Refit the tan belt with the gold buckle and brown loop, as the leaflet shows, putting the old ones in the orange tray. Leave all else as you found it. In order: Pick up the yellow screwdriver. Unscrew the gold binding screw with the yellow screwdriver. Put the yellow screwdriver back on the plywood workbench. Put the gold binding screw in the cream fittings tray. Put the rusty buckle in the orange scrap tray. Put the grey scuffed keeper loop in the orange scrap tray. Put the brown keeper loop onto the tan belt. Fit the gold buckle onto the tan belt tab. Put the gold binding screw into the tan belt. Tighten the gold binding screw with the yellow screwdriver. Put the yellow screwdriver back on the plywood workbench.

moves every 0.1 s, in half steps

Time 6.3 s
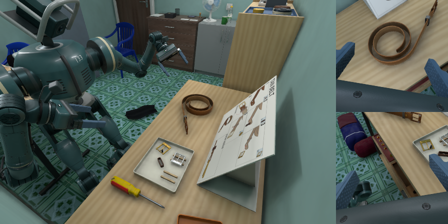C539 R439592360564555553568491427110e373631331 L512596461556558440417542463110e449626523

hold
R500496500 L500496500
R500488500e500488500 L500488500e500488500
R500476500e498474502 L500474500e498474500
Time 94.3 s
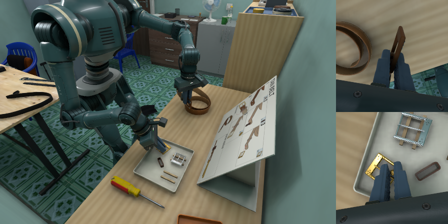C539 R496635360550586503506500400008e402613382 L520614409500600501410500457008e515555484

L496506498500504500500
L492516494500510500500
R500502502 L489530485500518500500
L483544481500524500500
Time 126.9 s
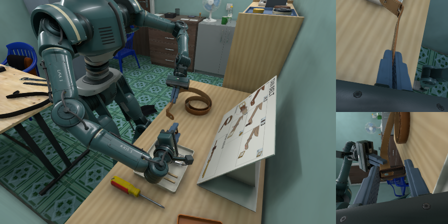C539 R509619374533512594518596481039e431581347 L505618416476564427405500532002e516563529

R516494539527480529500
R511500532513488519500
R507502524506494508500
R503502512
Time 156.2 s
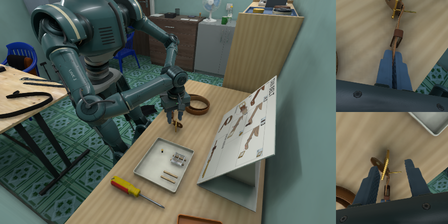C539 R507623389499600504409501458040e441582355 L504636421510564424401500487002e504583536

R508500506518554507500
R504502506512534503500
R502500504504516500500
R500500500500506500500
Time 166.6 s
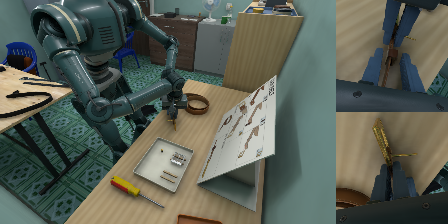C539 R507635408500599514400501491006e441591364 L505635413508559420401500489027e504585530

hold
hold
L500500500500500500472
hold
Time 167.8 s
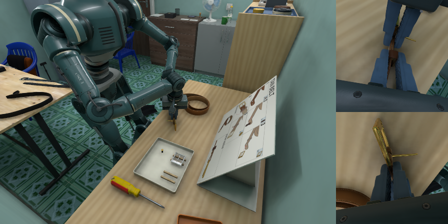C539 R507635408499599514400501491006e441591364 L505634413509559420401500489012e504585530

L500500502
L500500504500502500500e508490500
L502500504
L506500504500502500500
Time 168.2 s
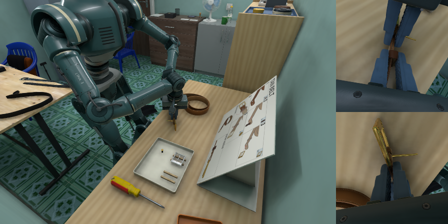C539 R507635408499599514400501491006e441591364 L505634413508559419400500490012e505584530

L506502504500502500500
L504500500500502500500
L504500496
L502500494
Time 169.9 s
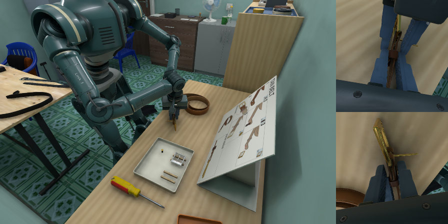C539 R507635408499599514400501491019e441591364 L506634410507559419400500491013e506583527

hold
hold
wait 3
R500502500
R498506498
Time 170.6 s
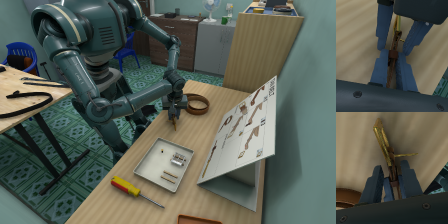C539 R507635408500599514400501491028e441591364 L506634410507559419400500491013e506583527

R498510494
R499510488
R499508482
R501506474
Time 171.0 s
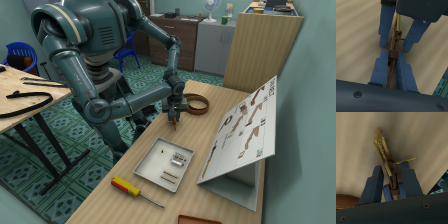C539 R507637405499599514400501491028e440591363 L506634410507559419400500491013e506583527

R501502470
R501500468
R503500470
R503500468
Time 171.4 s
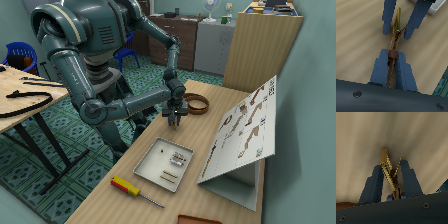C539 R507637398499599514400501491028e438590360 L506634410507559419400500491013e506583527

R501500470
R501500474
R501500482500500500497
R500500490
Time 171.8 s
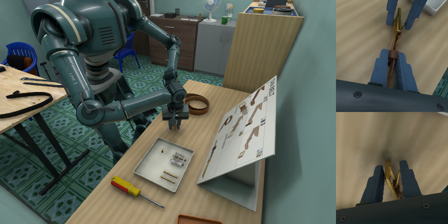C539 R507637393499599514400501491025e437588358 L506634410507559419400500491013e506583527

R500500496500500500497
hold
R502498500500500500497
hold
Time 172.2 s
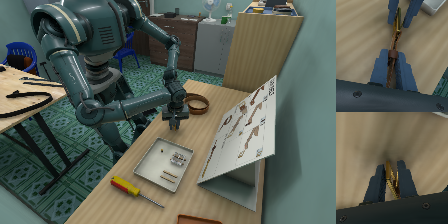C539 R507637392499599514400501491019e437588357 L506634410507559419400500491013e506583527

R500500502500500500497
hold
R500500500500500500508
R500500500
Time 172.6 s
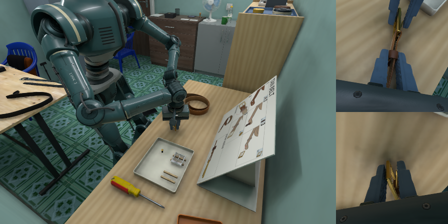C539 R507637392499599514400501491022e437588357 L506634410507559419400500491013e506583527

hold
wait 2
R500498500
R500488498 L500500500500500500521
R500474498
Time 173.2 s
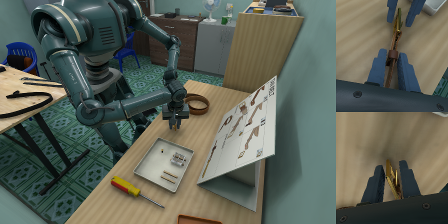C539 R507635392499599514400501491024e437588357 L506634410507559419400500491023e506583527

R500464494500496498497
R499456488498488496500
R493462476497474488500 L500498500
R488476463495456478500 L500492500
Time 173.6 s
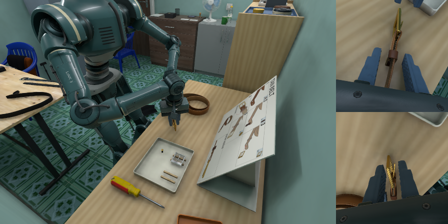C539 R506627388505599512403508476021e436585353 L506634410507559419400500491034e506583527

R484490453491442472500 L500482502
R482496449487434469500 L500472504
R480496449483430469500 L500470504
R480496449481430469500 L500476502
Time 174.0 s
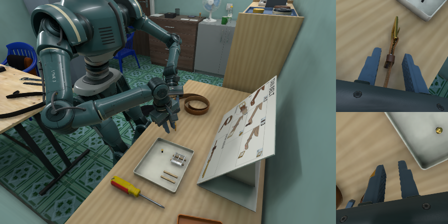C539 R502626377523597508432522431021e423580343 L506628411507559419400500491034e507581529

R482496447477430469500 L500486500502500500500
R482496447473430471500 L500494498506500500500
R482496447471432471500 L500500492516500501500e521476471
R480500449469436473500 L501504486530500503500
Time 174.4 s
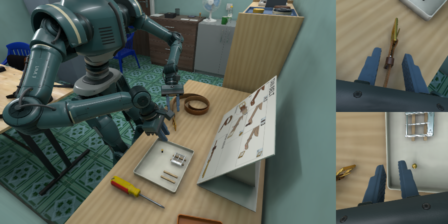C539 R498625365541591505481514403021e407572336 L506627410507566425400500491034e510578526

R484506457471448477500 L503506482542500504500
R489516472479464483500 L503506482548500504500
R493522484488478491500 L503504482552500504500
R496522492494490498500 L501502482552500504500
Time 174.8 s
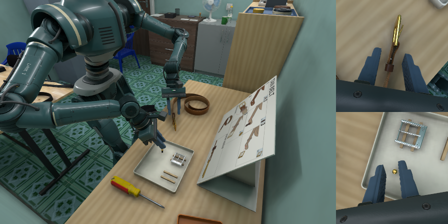C539 R496628360550587504506501400021e398568334 L507629406504586450400500491034e516568507

R500514498 L501500480550500504500
L501498480552500502500
R500502500 L501498484548500502500
L501496486540500504500
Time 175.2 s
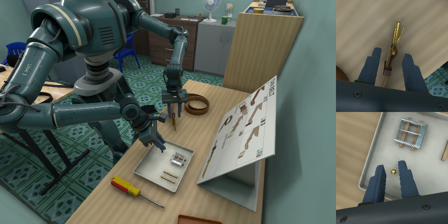C539 R496630360549587503507500400021e398568334 L506629402501599489400500491034e513561484

L500496490528500503500
L500498494516500501500
hold
hold
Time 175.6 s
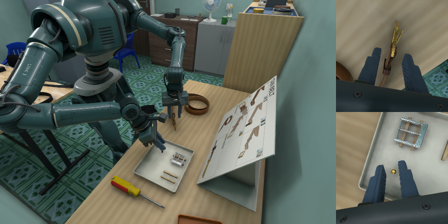C539 R496630360549587503507500400021e398568334 L506628400500600500400500492034e509560474

hold
R500502500 L500506500500498500500
R500508500500500500495 L500514500500496500496
R500516502 L498524502500494500500
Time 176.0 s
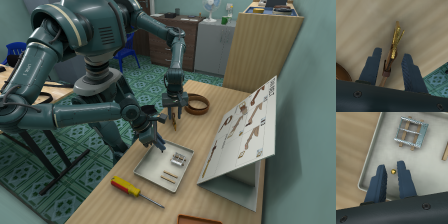C539 R496631360549587503507500400018e398569334 L506630401500600500400500490032e508560474

R500518502 L498530502500492500500
R500518502 L500534502500494500500
R500516502 L500532502500496500500
R500512500 L498524500
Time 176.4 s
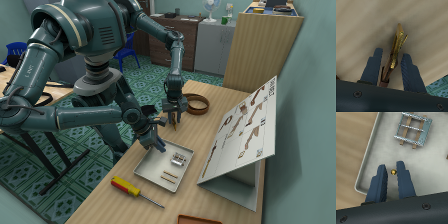C539 R496635360549587503507500400016e399570335 L506638401500600500401500485030e507564474

R500508500 L500514498500498500470
L500508500
hold
hold
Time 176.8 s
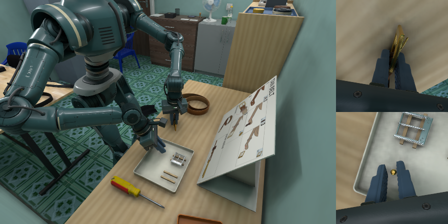C539 R496636360549587503507500400016e399571335 L506639401500600500401500485010e506565473

hold
hold
R500500500500500500491
hold
hold
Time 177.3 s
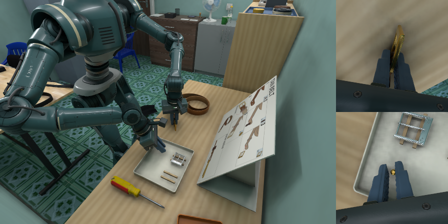C539 R496636360549587503507500400009e399571335 L506639401500600500401500485008e506565473

hold
hold
L500498500
L500496500
L500486500
